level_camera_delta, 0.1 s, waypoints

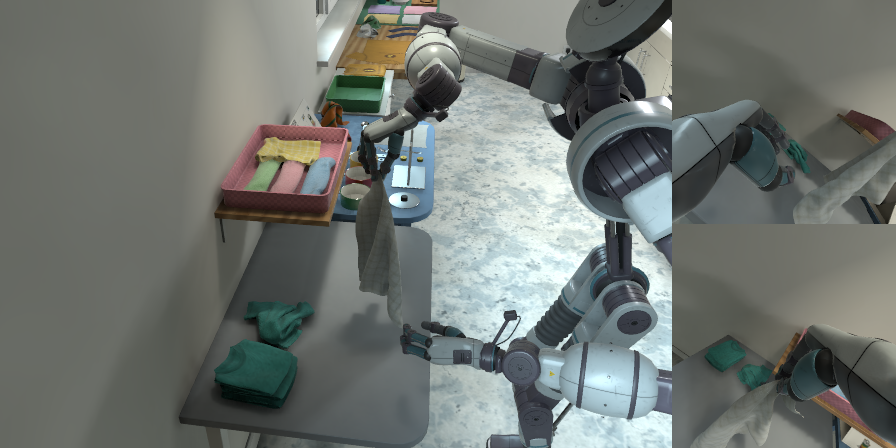R 94 687 1252, -12 99 -10, -99 -12 0, 0, tips 21 49 154, 30 64 155, 6 61 154. L 187 977 1003, -48 28 83, 88 10 47, 32, tips 21 -32 153, 30 -85 155, 6 -85 155. Base. Camera 1892, -1 56 83, 100 1 0

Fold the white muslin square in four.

R491471468500500503500t505534485i499475488m500492495 L496499493504497497499t500500500i500501500m500500500 B500500500
